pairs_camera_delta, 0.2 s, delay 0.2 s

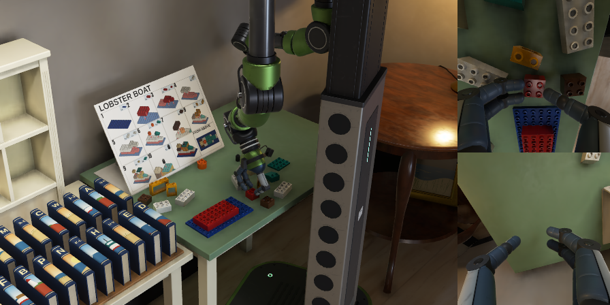R 113 -217 2486, -1 86 51, -85 27 -46, 42, tips 0 -30 146, 12 29 147, -12 29 147. L 73 122 2147, 0 86 51, 63 40 -67, 26, tips 0 22 130, 12 -21 130, -12 -21 131. Base. Camera 1967, 1 -86 -51

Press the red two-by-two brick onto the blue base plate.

R: position x=+0 y=+0 z=+0 grip=+1 thumb thumb_x=+0 thumb_y=+0 thumb_z=-1 index index_x=+0 index_y=+0 index_z=+1 middle middle_x=+0 middle_y=+0 middle_z=+1 | L: position x=+0 y=+0 z=+0 grip=-11 thumb thumb_x=+0 thumb_y=-6 thumb_z=+0 index index_x=+0 index_y=+6 index_z=+1 middle middle_x=+0 middle_y=+5 middle_z=+0 | base forward=+0 left=+0 turn_left=+0.0
